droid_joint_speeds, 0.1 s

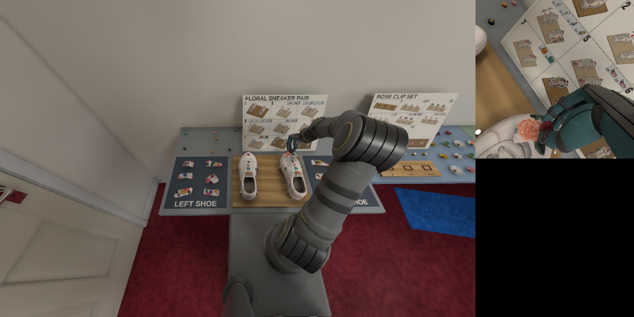R joints 32 29 12 106 25 31 -55, 483 -103 912, -24 3 -97, 94 26 -22, 10, tips 13 26 105, 20 48 106, 5 48 105. Torso joints 576. Base. Head 0 56. Camera 11 158 1536, 56 0 -83, 0 -100 0

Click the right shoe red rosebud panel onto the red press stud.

[0.03, 0.06, 0.02, 0.02, 0.03, -0.07, -0.06, 1.00, 0.000, 0.000, 0.000, 0.000, 0.000, 0.000, 0.000, 0.000, 0.000, 0.000, 0.000, 0.000, 0.00, 0.00, 0.00]
